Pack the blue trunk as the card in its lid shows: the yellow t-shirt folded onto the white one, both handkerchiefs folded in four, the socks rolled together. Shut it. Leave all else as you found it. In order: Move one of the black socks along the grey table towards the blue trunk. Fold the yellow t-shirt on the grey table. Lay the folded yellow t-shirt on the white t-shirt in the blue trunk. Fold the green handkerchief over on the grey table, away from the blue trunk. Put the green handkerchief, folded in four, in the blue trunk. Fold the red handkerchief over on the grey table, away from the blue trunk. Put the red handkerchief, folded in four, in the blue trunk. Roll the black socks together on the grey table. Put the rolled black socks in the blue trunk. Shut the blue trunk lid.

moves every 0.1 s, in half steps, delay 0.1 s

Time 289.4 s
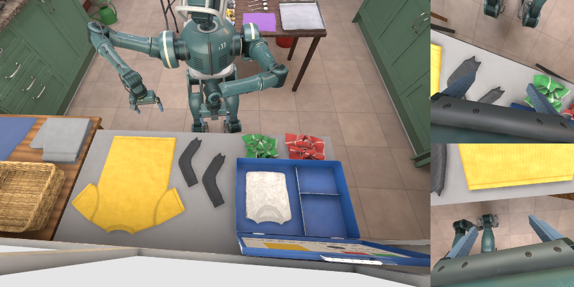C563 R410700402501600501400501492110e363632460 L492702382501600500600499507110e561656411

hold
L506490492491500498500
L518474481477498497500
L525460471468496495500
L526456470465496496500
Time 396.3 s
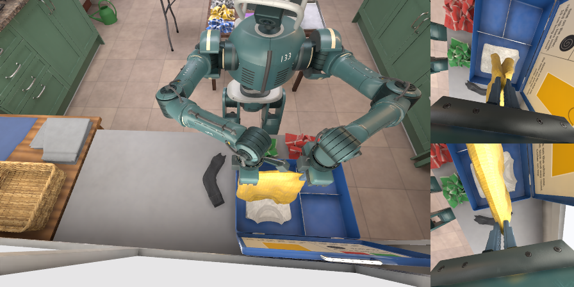C563 R522650298500600500495500400007e468615346 L565651296500600501494501400009e627612339

B499521500
B499518500
B499514500
B500511500
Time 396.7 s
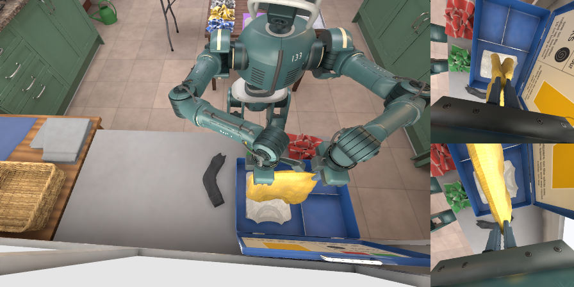C563 R530650298500600500495500400007e475615346 L573651296500600501495501400009e633612339

B500509500
B500506500
hold
hold
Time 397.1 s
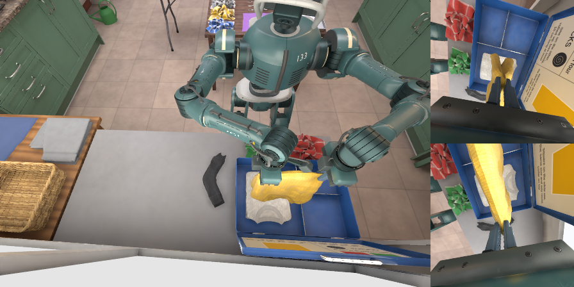C563 R534650298500600500495500400007e479615346 L577651296500600501495501400009e637612339

hold
hold
hold
hold
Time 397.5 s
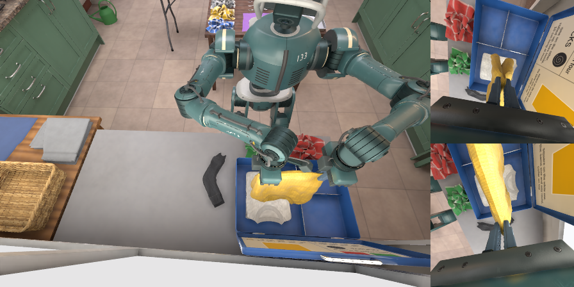C563 R534650298500600500495500400007e479615346 L577651296500600501495501400009e637612339

hold
hold
R496512492494500501500 L496514492494500501500
R493526487489500501500 L492526484489500501500
R491534483486500502500 L490534480484500501500
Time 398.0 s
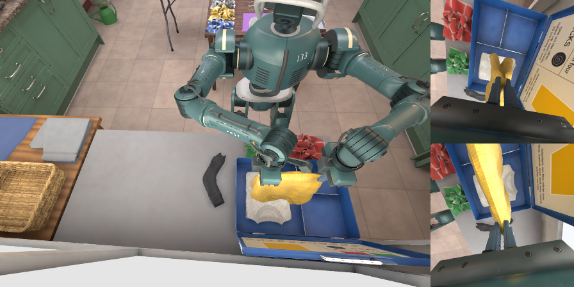C563 R533651297500600497495497400007e478615346 L576653295500600498495498400009e637613339

R489532481484502501500 L492532481484500501500
R489532481484502501500 L491532483484500501500
R489532481484500501500 L491532483486500502500
R491532483486500502500 L489532481486502502500
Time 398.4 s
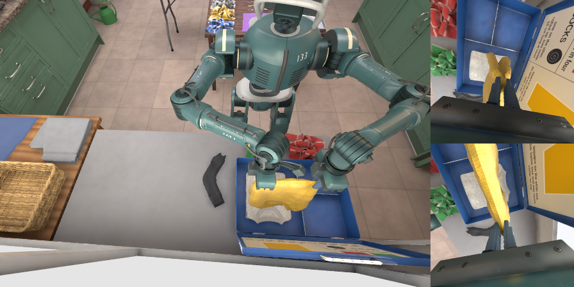C563 R531658293499599487494487401007e474619346 L574660291499599487494487401009e638616338

R491532483486500502500 L490532480484502501500
R491530483486502502500 L492532481484500501500
R490528480486502499500 L492530481486500502500
R494520475487500500500 L494520475487500500500
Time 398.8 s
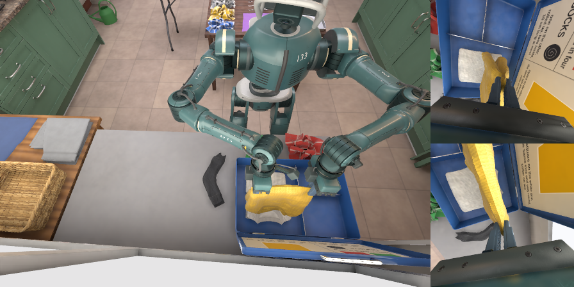C563 R529665290498597477494477403007e471622347 L573667287498597477494477403009e639619338

R495510471489500501500 L496510469487500500500
R497504468489500501500 L497504468489500501500
R499504466489500501500 L499502466490500500500
R499504466489500501500 L499502466490500500500
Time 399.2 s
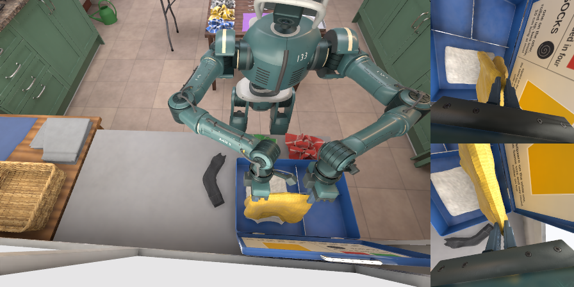C563 R528667283498595469494469405007e471624347 L572669281498595469494469405009e638620337

R497504465489500501500e507496498 L499504466489500501500
R497504468490500500500 L499504466489500501500
R497502468490500500500 L499502466489500501500
R497504468489500501500 L496502466489500501500
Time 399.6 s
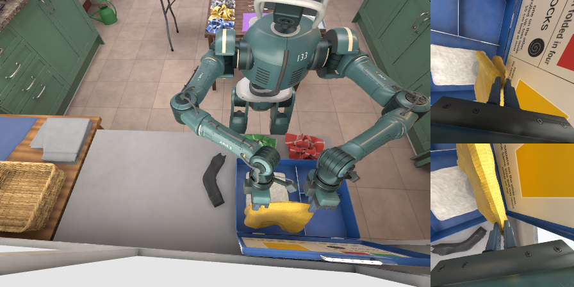C563 R528668276497592462494462408007e472624346 L571670273498592462494462408009e636621337

R496504466489500501500 L499502466489500501500
R499502466489500501500 L499504466490500500500
R499502469490500500500 L499504469490500500500
R498502480493500499500 L498502480
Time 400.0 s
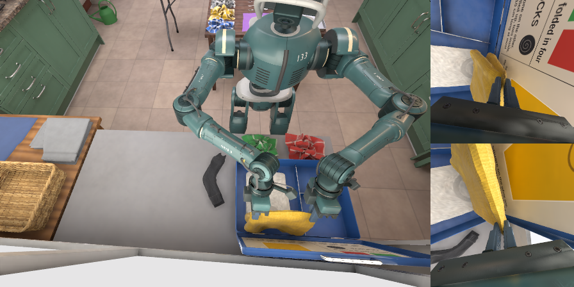C563 R528669269497589455494455411007e474625345 L571671266497589455494455411008e634622336

R498500493
L500498500497500500500
hold
hold
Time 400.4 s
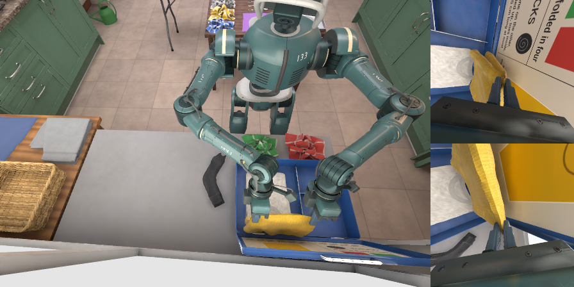C563 R527669268497588453494453412007e475626345 L571671265497588453494453412008e633623336

hold
hold
hold
hold
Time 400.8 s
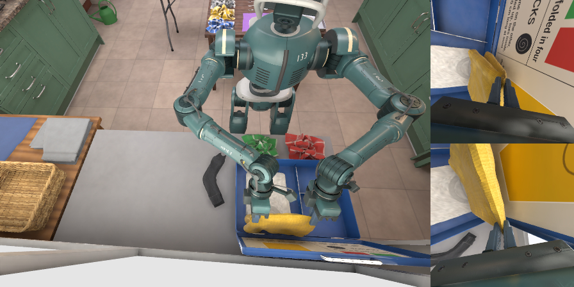C563 R527669268497588453494453412007e475626345 L571671265497588453494453412008e633623336

hold
hold
hold
hold
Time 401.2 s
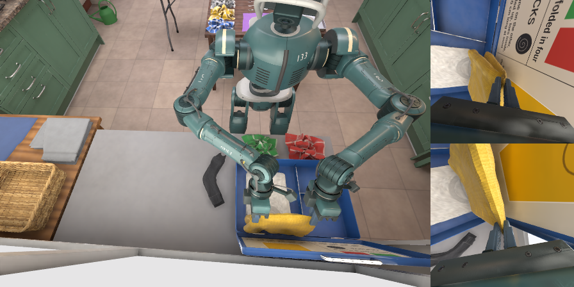C563 R527669268497588453494453412007e475626345 L571671265497588453494453412008e633623336

hold
R500512497 L500512497
R499526492 L501524493
R499534492 L500532490
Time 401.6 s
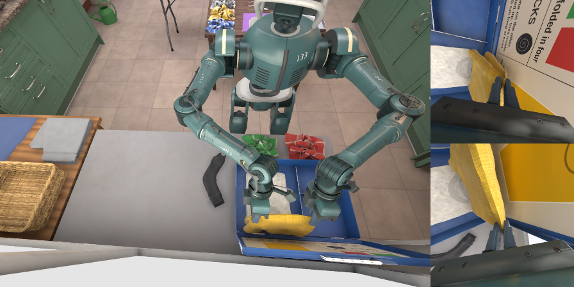C563 R527671267497588453494453412007e475627345 L571673264497588453494453412008e633624336

R500530497 L499530494
R501520521500500500500 L501524521503500500500
R503514545503500500500 L503514548504500501500
R503510561504500501500e470498512 L505510562504500501500
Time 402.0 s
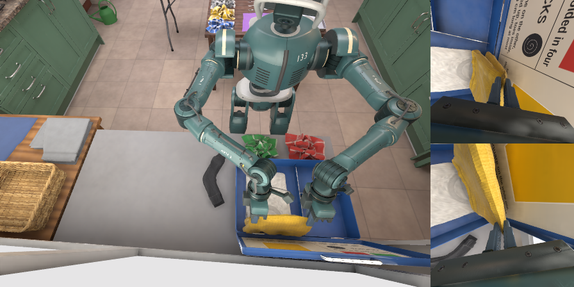C563 R527676269497589454494453412007e474629345 L571678266497589454494454411008e633626335

R505510562506500499500e473494512 L504510564506500499500
R504510564 L504510564e528494509
R505510565503500500500 L502510565503500500500e530492511
R505508565503500500500 L504510566503500500500e525492510
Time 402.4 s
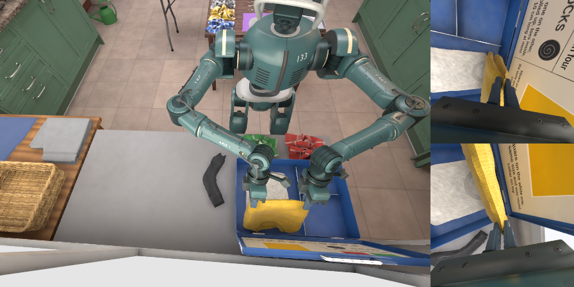C563 R528678282497590456494456410007e468629348 L571680279497590456494456410008e640626337

R505512565 L507516566
R505520559503500500500 L506522561503500500500
R504528556 L504528556
R504532554 L503534555
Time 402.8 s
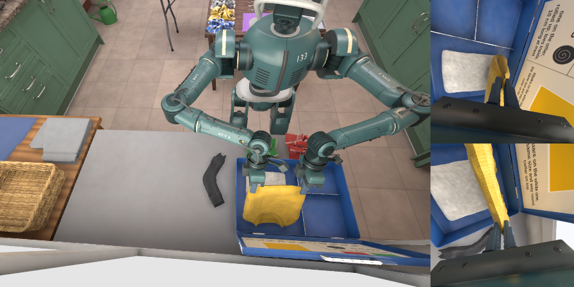C563 R529682297497590458494457410007e462630351 L573684294497590457494457410008e647626340

R504532554 L502534552
R503536545 L503536545e510542503
R502540540 L502540540
R503542535 L503544535e508586509
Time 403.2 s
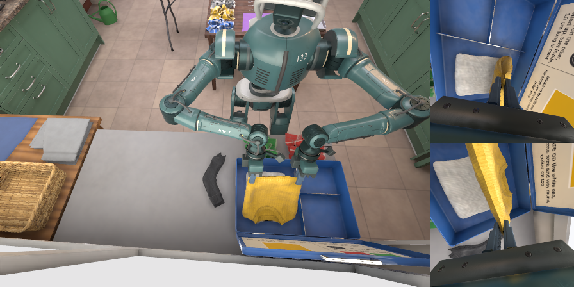C563 R530690307497591458494458410007e460635352 L573692304497590458494457410008e649634341

R503538532 L503538532501500498500e506586512
R503526522 L501526521e503558510
L499510507
hold
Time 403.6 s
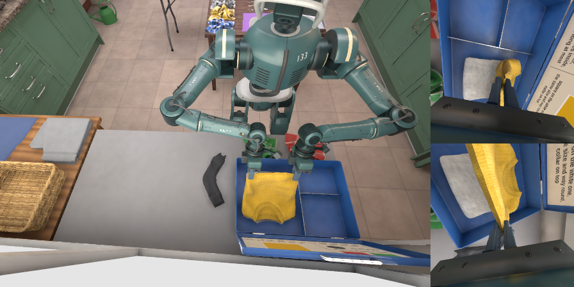C563 R530695311497591458494458410007e459637353 L574697308497591458494458409008e650646342

hold
hold
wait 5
R500514510503498500500 L500514510503500500500
R500530520506498499500 L501528521506500499500e501524506
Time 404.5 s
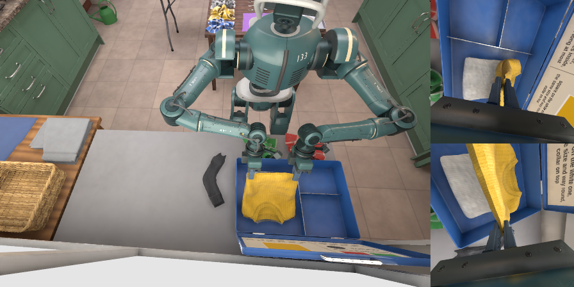C563 R530695311497591458494458410007e459637353 L573697308498591458494458409008e650646342

R500538526508500499500 L502536527507500501500e503534510
R500536526508500499500 L502536524507500501500e503532510
R502536527508500499500 L502536524507500501500e503528510
R500536526507500501500 L500536526508500499500e501526508
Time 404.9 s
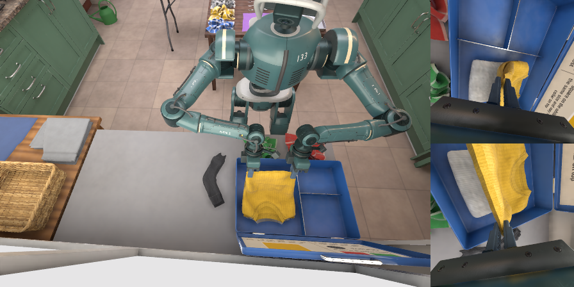C563 R530703316498593463494463407007e459641354 L574704314498593463494463407008e650653344

R501534521507500501500 L500534523508500499500e501526508
R502534517507500501500 L501534518507500501500
R501534516506500499500 L502534514506500499500e501528511
R501534516507500498500 L502534514506500499500e499536514
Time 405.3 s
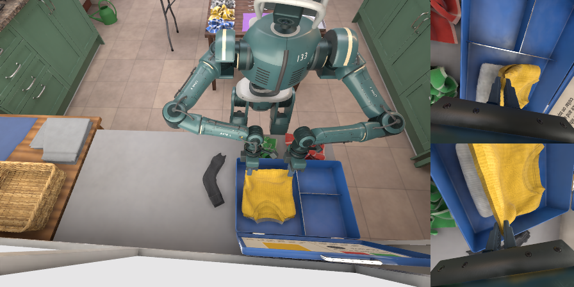C563 R531710321498595468494468405007e460645354 L574712318498595468494468405008e650658346

R501534516507500498500 L499534514507500501500e497534513
R501534516507500501500 L500534513506500499500
R501530511 L501530511506500499500
R499526507503500500500 L501526508
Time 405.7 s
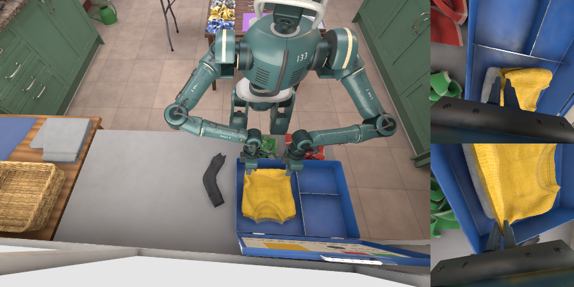C563 R531717324498596472494472404007e460648354 L574719321498596472494472404008e650664348

R501524506504500498500 L501524506503500500500
R499524504 L501524506503500500500
R501524506503500500500 L501522506504500501500
R501522506504500501500 L502522504
